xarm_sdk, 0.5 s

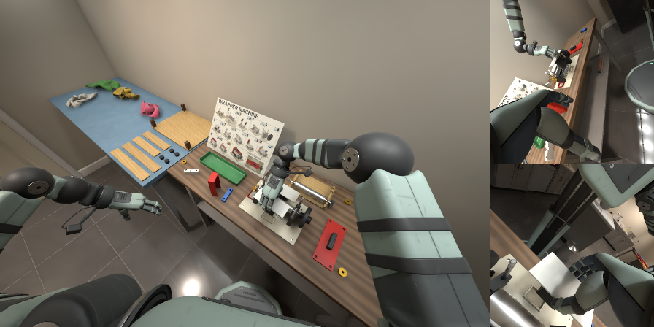R 438 -31 160, -2 -7 -100, -89 45 -1, 50, tips 13 7 105, 18 70 105, 3 70 105, -10 70 102. L 298 395 185, 0 0 -100, -42 91 0, 81, tips 13 9 104, 20 -88 105, 5 -89 105, -8 -34 55. Base. Camera 131 17 711, 65 12 -75, 18 -98 0
right.set_servo_cartesian([438.0, -31.1, 159.6, -179.4, -3.9, -117.1])
right.set_gripper_position(531)
right.move_thumb(12.5, 7.0, 104.6)
right.move_index(17.7, 69.9, 105.5)
right.move_middle(3.2, 69.9, 105.2)
right.move_ring(-10.1, 69.9, 102.0)
left.set_servo_cartesian([298.2, 395.1, 185.2, 180.0, 0.1, -155.2])
left.set_gripper_position(850)
left.move_thumb(12.7, 8.9, 103.7)
left.move_index(19.9, -87.6, 104.5)
left.move_middle(5.4, -88.7, 105.4)
left.move_ring(-8.4, -33.9, 55.3)
base.move(0.0, 0.0, 0.0)

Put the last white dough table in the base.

right.set_servo_cartesian([437.5, -31.5, 126.7, -179.5, -4.0, -117.1])
right.set_gripper_position(378)
right.move_thumb(12.6, 34.2, 99.7)
right.move_index(16.8, 54.8, 103.3)
right.move_middle(3.6, 60.8, 103.4)
right.move_ring(-10.6, 66.0, 101.3)
left.set_servo_cartesian([297.7, 394.8, 185.4, 180.0, 0.0, -155.2])
left.move_thumb(12.7, 8.8, 104.1)
left.move_middle(5.3, -88.5, 105.3)
left.move_ring(-8.4, -33.9, 54.6)
base.move(0.1, 0.0, 0.0)
